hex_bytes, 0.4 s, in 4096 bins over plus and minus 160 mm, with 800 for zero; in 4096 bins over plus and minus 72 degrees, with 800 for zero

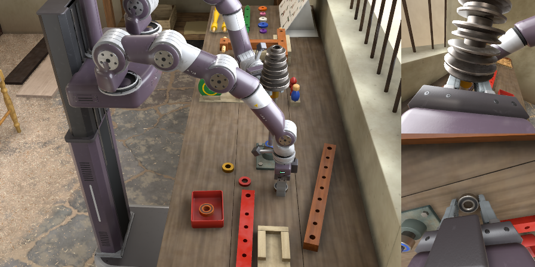R 219 1056 1071, 1 100 0, -18 0 -98, 50. L 204 773 1229, 36 0 -93, -93 1 -36, 30. Base. Camera 1869, -3 61 79, 100 5 0

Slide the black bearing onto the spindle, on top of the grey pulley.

8097FC8068007FB800A12800800800800800800FEE800800800
